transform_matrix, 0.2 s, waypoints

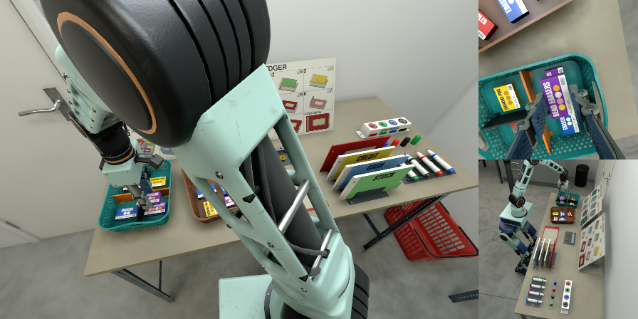R 334 371 94, 0 0 -100, -100 -9 0, 35. Base. Camera -3 128 616, 66 -6 -75, -9 -100 0
matrix: 0.085 -0.996 0.000 0.334 -0.996 -0.085 0.003 0.371 -0.003 -0.001 -1.000 0.094; gripper: 0.035
base: 0.000 0.000 0.000

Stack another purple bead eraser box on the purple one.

matrix: 0.085 -0.996 0.001 0.336 -0.996 -0.085 0.012 0.371 -0.012 -0.002 -1.000 0.066; gripper: 0.033
